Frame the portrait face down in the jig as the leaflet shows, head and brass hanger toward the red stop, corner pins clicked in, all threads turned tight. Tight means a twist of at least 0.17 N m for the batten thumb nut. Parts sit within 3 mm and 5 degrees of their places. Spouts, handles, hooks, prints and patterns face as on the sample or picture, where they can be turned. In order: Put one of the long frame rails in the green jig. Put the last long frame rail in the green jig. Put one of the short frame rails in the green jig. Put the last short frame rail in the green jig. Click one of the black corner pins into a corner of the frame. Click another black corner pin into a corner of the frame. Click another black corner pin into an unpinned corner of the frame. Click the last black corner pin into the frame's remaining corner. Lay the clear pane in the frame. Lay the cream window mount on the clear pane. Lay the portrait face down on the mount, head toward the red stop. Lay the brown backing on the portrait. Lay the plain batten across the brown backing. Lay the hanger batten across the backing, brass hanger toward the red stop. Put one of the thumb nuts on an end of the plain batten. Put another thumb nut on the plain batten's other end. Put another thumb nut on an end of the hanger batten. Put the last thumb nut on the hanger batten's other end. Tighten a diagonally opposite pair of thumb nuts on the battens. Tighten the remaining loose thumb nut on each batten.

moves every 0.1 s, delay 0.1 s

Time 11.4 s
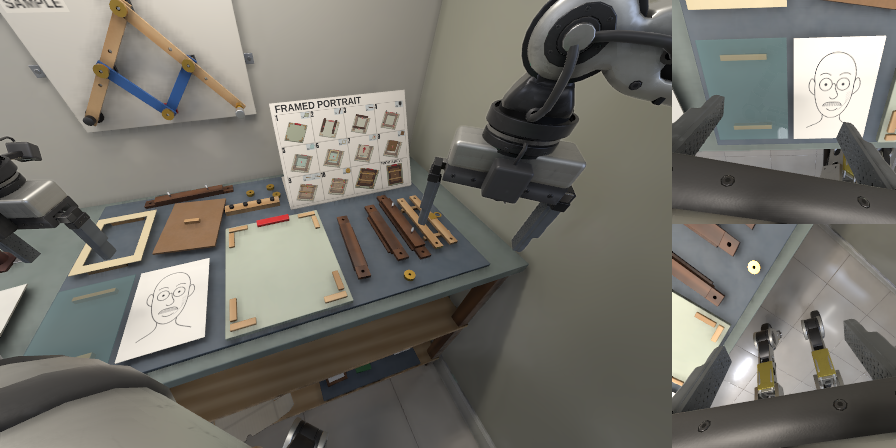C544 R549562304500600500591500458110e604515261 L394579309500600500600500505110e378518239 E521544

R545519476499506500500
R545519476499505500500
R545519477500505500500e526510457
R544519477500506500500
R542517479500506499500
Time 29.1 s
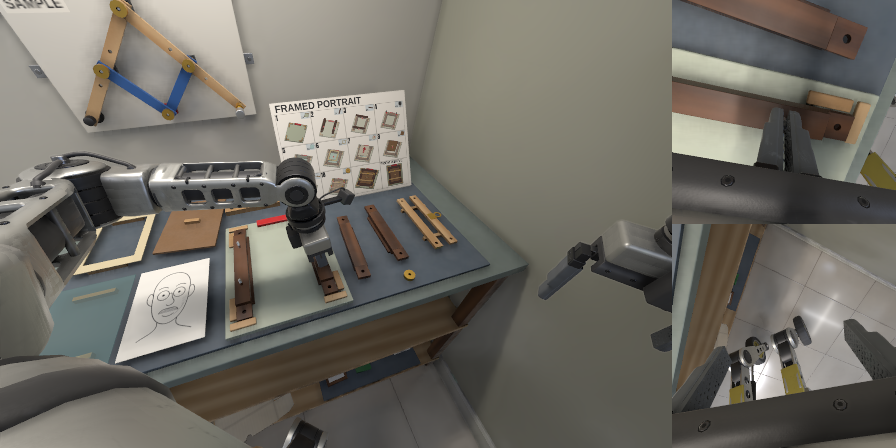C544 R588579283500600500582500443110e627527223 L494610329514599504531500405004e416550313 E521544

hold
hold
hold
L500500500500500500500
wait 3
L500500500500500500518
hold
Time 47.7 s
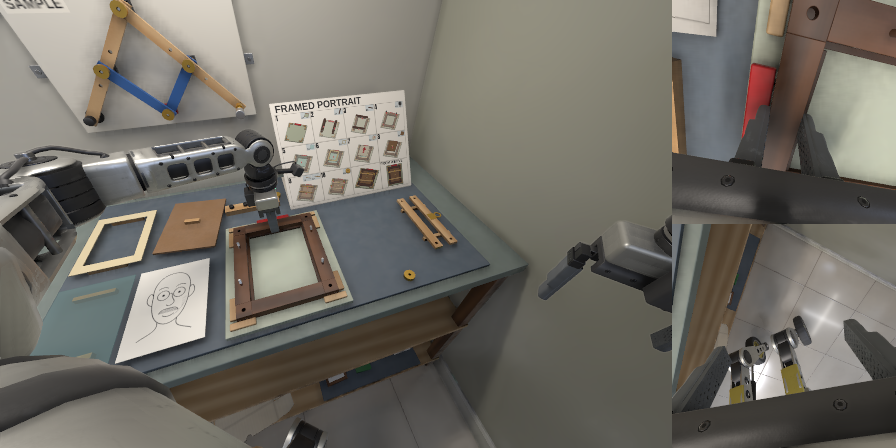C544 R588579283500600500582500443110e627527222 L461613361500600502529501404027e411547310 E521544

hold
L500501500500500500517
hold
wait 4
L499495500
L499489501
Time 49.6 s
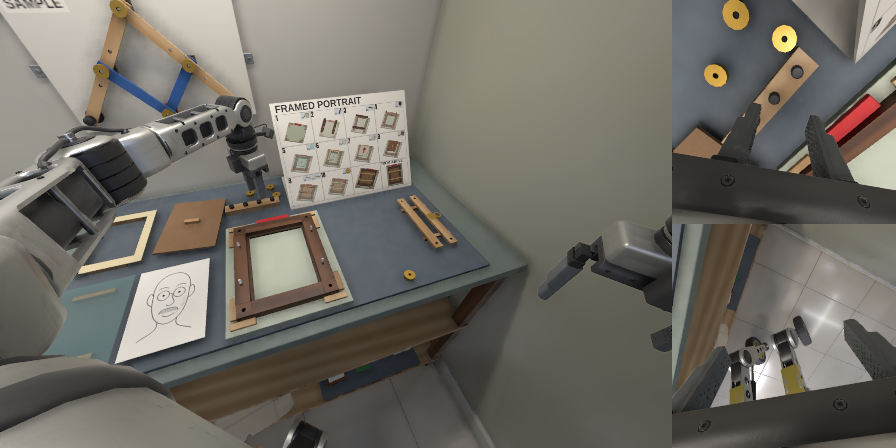C544 R588579283500600500582500443110e627527222 L446604386501600499572499430044e424544318 E521544

L499508501
hold
L500501500
hold
hold
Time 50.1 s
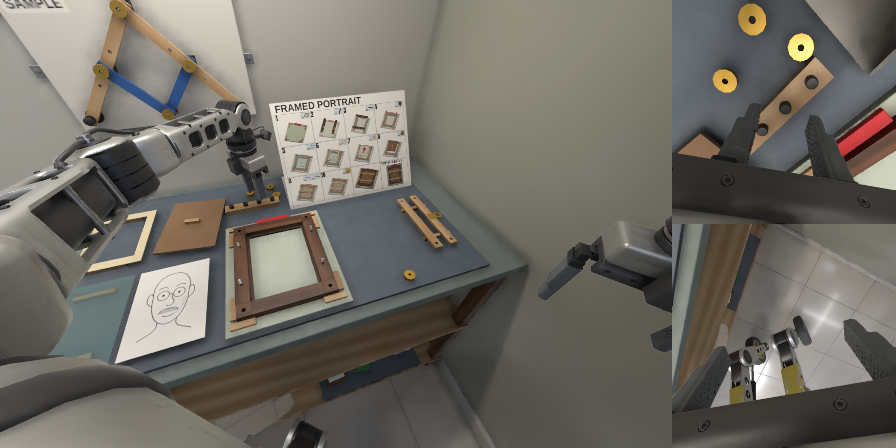C544 R588579283500600500582500443110e627527222 L445607387501600499574499433044e426545318 E521544

hold
L500504500500500501481
L501509500501500501500
L501512499
L500512499
L500511500
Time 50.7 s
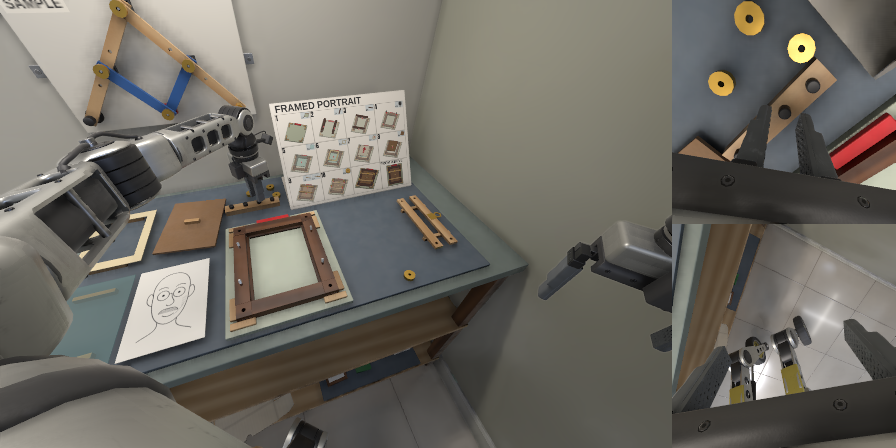C544 R588579283500600500582500443110e627527222 L445610387500600500574500433025e426547318 E521544

L501510500
hold
L500502500
hold
hold
L500500500500500501475
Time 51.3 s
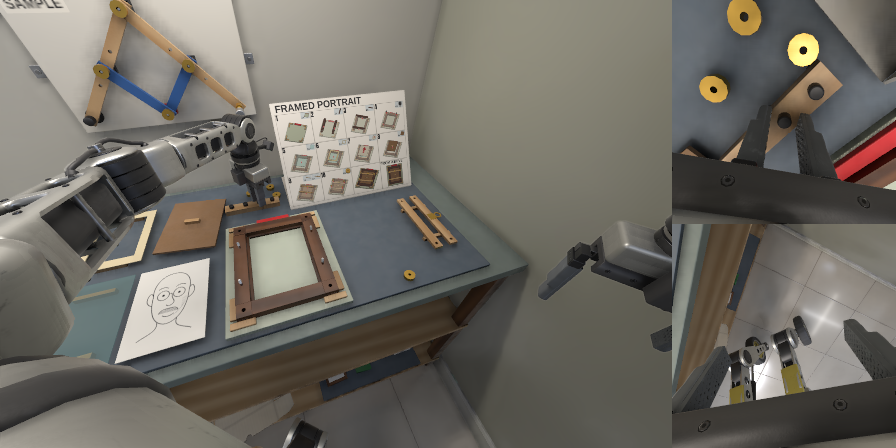C544 R588579283500600500582500443110e627527222 L445614387500600500574500433025e427549318 E521544

hold
hold
hold
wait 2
L500494500
L501486499500501500500e494490500
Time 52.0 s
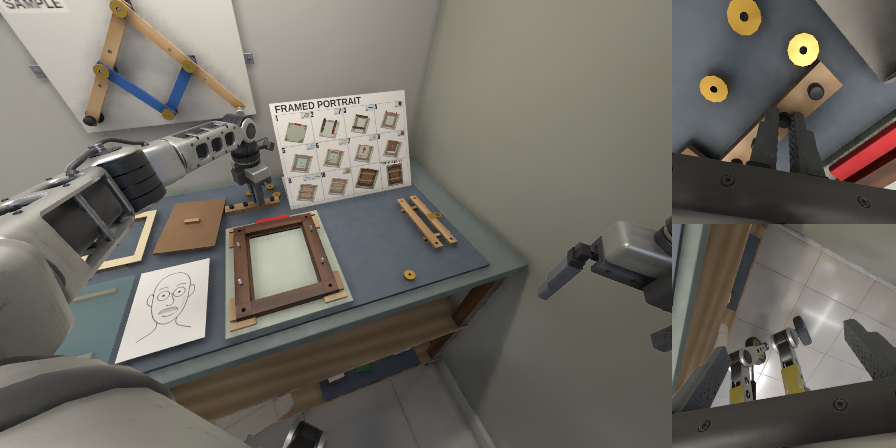C544 R588579283500600500582500443110e627527222 L445614387499600500574501433011e427548318 E521544

L506480492500508499500
L513479482499517499500
L521484471499527500500
L528490463500534500500
L531494459500538500500
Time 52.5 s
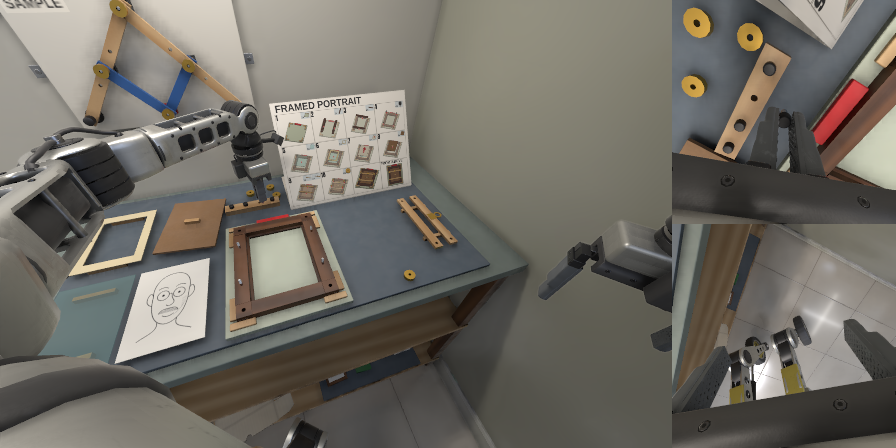C544 R588579283500600500582500443110e627527222 L452604378499600501551501414011e419544315 E521544

L531494458499539500500
L531494458499539500500
L531495458499539499500
L532496458499540499500e499497500
L532496459499539500500
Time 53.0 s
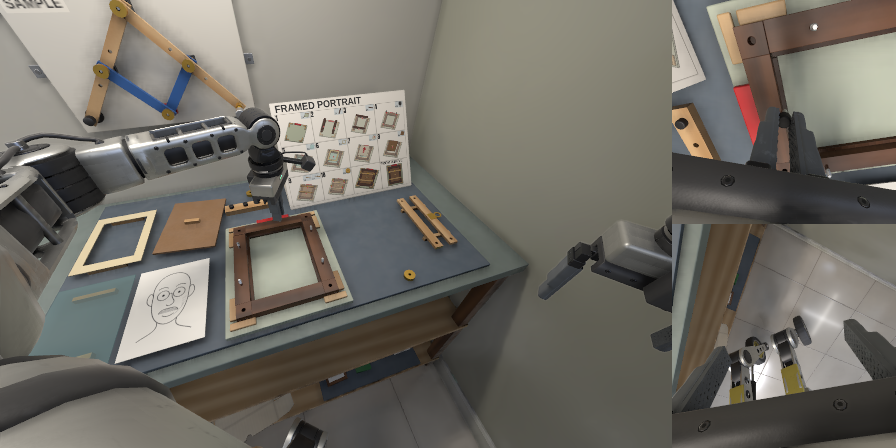C544 R588579283500600500582500443110e627527222 L468601356500600501481501402011e412544311 E521544

L531495459500539500500
L531496459500539500500
L531496458499539499500
L531496458499539499500
L531499459500539500500
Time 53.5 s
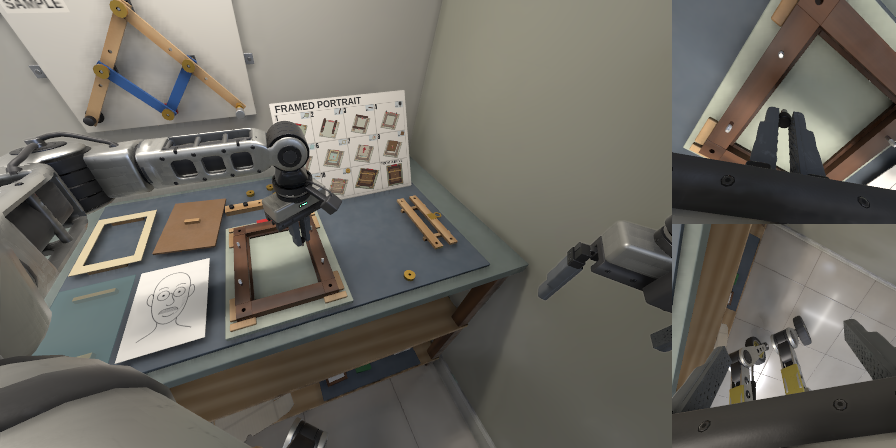C544 R588579283500600500582500443110e627527222 L485599333501600500421501439011e414544313 E521544

L530502460500537500500
L527506464500533500500e522505509
L522510472500527499500e519504507
L513513484500515499500
L504514494500505500500
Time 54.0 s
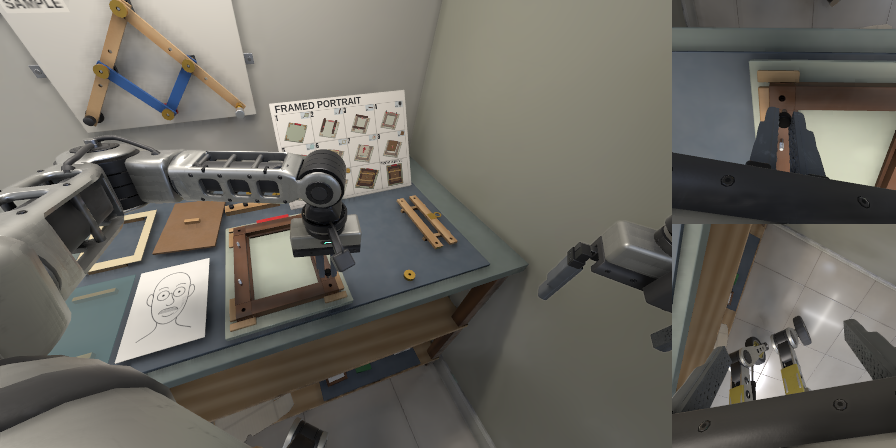C544 R588579283500600500582500443110e627526222 L499602315501600500400501494011e425547318 E521544

L500510500
hold
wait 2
L499501500
L499503501
L500505501
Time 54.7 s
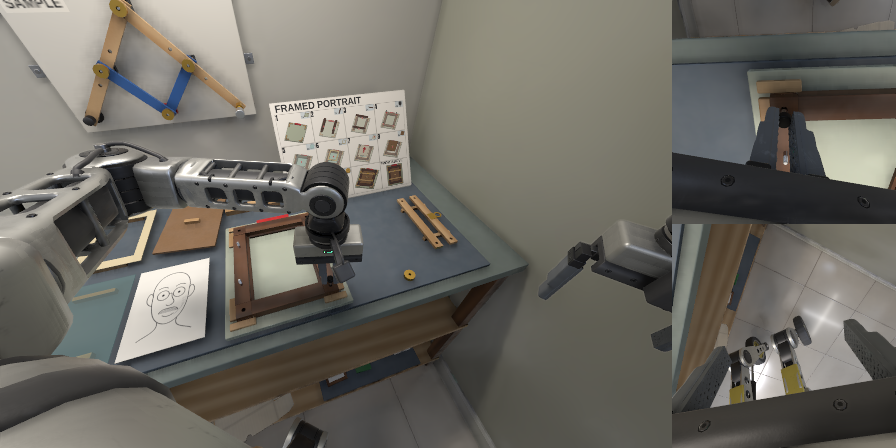C544 R588579283500600500582500443110e627527222 L499605315501600500400501496011e426549317 E521544

L500506501499499499500
L500506500
L500506500500500500500
L499507500
L499508499
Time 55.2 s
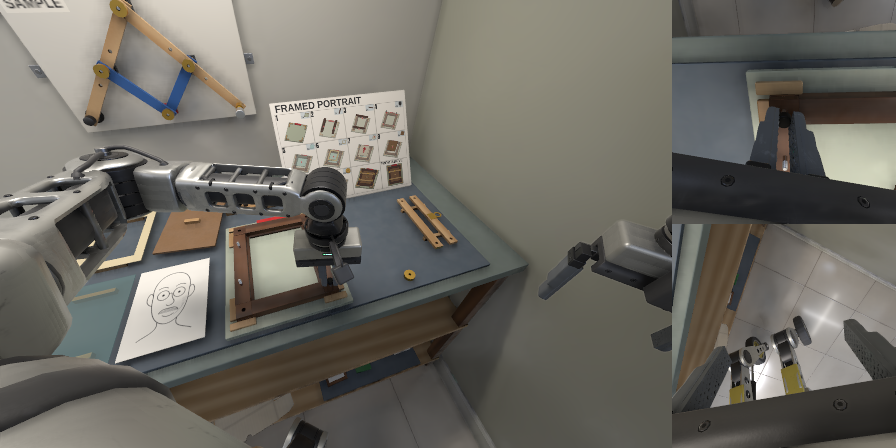C544 R588579283500600500582500443110e627527223 L499608315502600500400502495011e426550317 E521544

L498510499
L498512499
L498511499
R500500501 L498513499
L497516499
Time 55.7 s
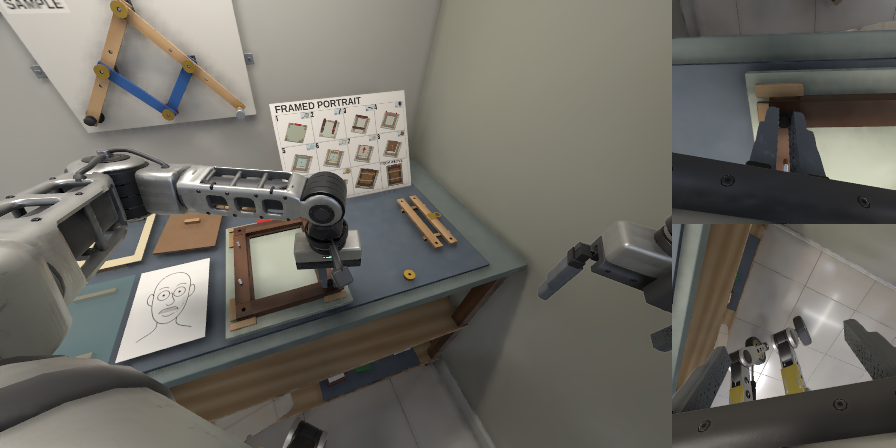C544 R588579283500600500582500443110e627527223 L499609315502600500400502495011e426550317 E521544

L497518499
L497519499
L497522499
L496521499
L499501501500500500500
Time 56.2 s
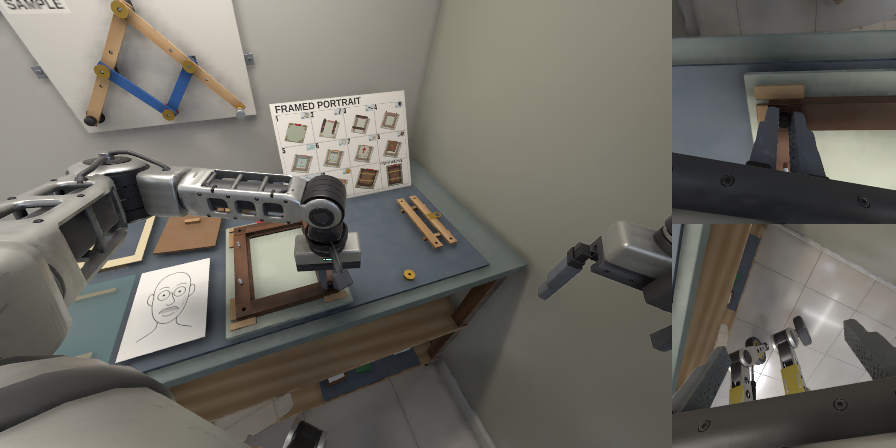C544 R588579283500600500582500443110e627527223 L499610316502600500400502495011e426551317 E521544

R500501502
hold
L500501499500500500500
hold
hold
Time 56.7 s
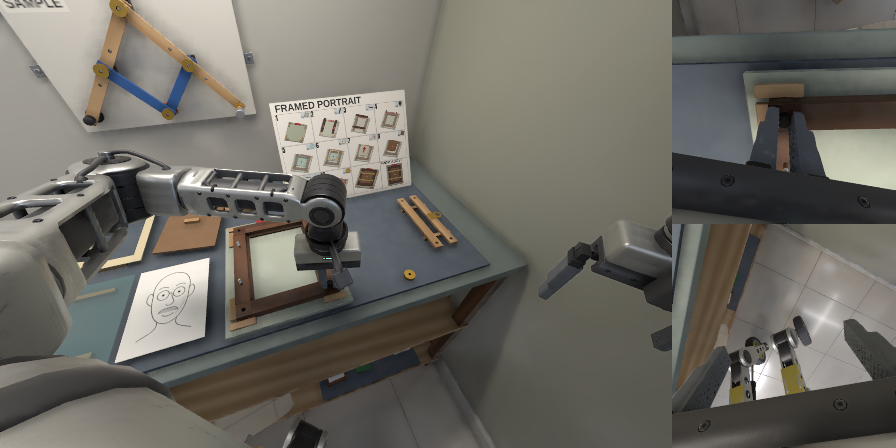C544 R588579283500600500582500443110e627527222 L499610315502600500400502495011e426551317 E521544

L500500500
hold
hold
hold
L500500500500500500513
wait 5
L499494499
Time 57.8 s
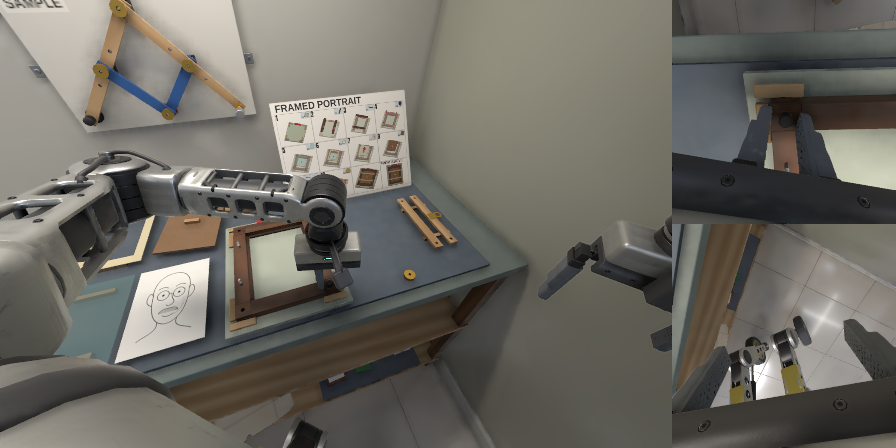C544 R588579283500600500582500443110e627527222 L499610315502600500400502495024e426551317 E521544

L497487500499499500500
L491482508499495500500
L484483517500489501500
L475489528500482501500
L468496535499477500500
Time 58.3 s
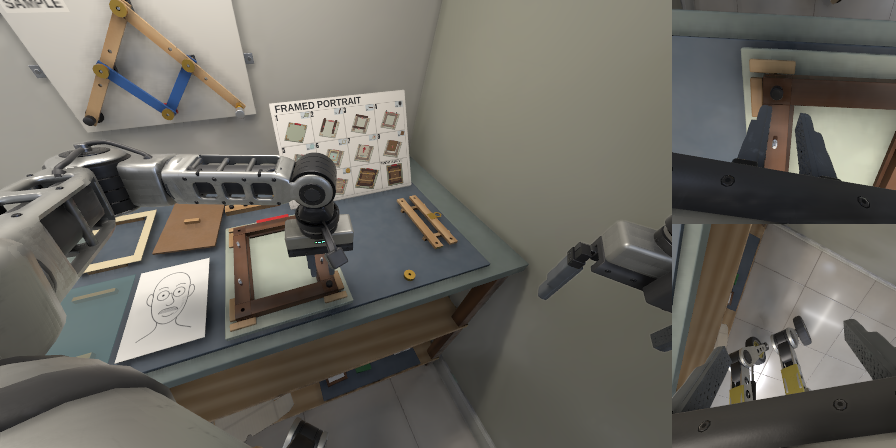C544 R588579283500600500582500443110e627527222 L494603320501600500401501484024e422548316 E521544

L465500539499475500500
L465501539500475501500
L465500539500475501500
L465500538500474500500
L465500539500474500500
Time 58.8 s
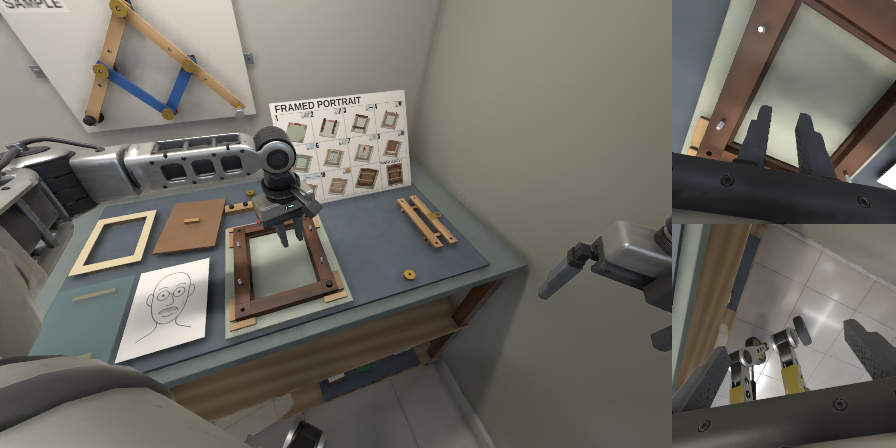C544 R588579283500600500582500443110e627527222 L475603341501600499419500442024e411545311 E521544

L465501539500475501500
L465501539500475501500
L465500538500475501500e499496500
L465500538500475501500e503496503
L465500539501475501500e506497505
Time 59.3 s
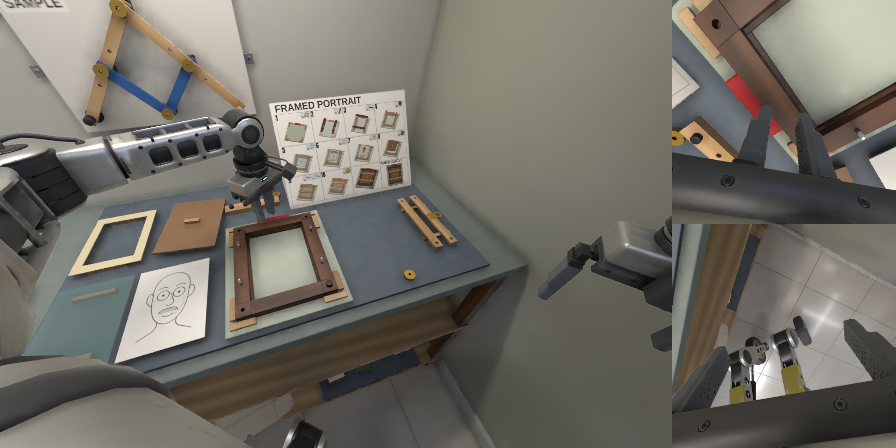C544 R588579283500600500582500443110e627527222 L457603361501600499454499411024e408543309 E521544

L465501539501475501500
L466501538501476501500
L469500536500477501500
L473502531500481501500
L483508518501488501500
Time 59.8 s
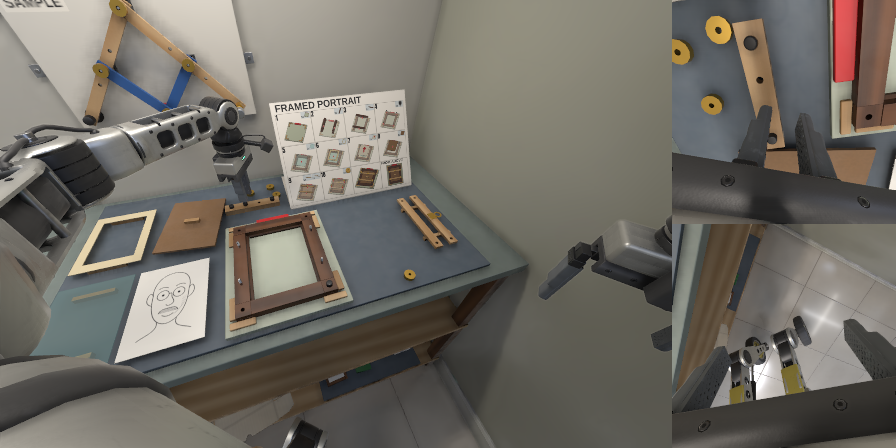C544 R588579283500600500582500443110e627527222 L439603381500600498497498400024e414543313 E521544

L494512507
L499509502
hold
L501501500500500500500
hold
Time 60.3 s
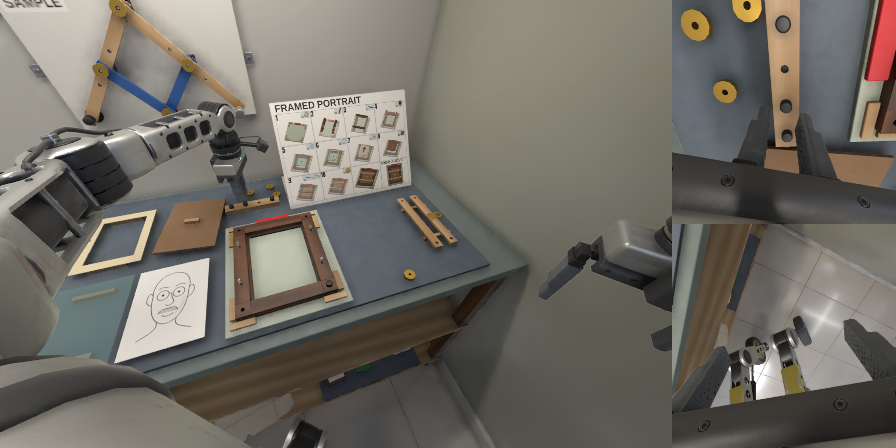C544 R588579283500600500582500443110e627527222 L436606384499600499504499400024e419544315 E521544

hold
L501504499
L501509499501500499500
L501512499
L500512500
L501511500
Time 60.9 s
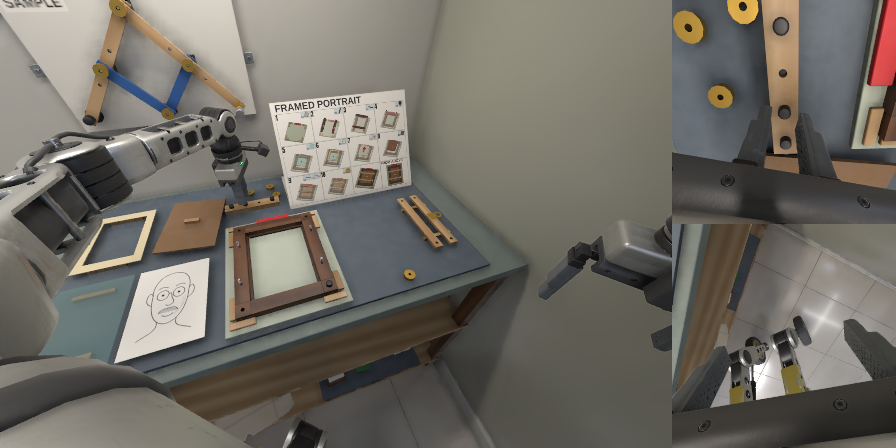C544 R588579283500600500582500443110e627527222 L436610384500600500504500400024e418546315 E521544

L501509500
L500506500
hold
hold
hold
